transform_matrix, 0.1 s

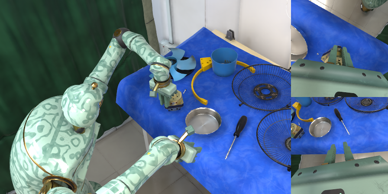R 669 -7 148, 43 60 -68, 81 -58 0, 24. L 522 284 71, 0 0 -100, -84 54 0, 16. Camera 741 -851 1253, -18 69 -70, 98 14 -12
right matrix: 0.389 0.815 0.430 0.669 0.552 -0.580 0.599 -0.007 0.738 0.004 -0.675 0.148; gripper: 0.024
left matrix: -0.537 -0.843 -0.002 0.522 -0.843 0.537 0.004 0.284 -0.002 0.004 -1.000 0.071; gripper: 0.016

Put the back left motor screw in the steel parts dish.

right matrix: 0.389 0.815 0.429 0.669 0.552 -0.579 0.600 -0.007 0.737 0.004 -0.676 0.147
left matrix: -0.537 -0.843 -0.002 0.523 -0.843 0.537 0.004 0.284 -0.002 0.004 -1.000 0.070
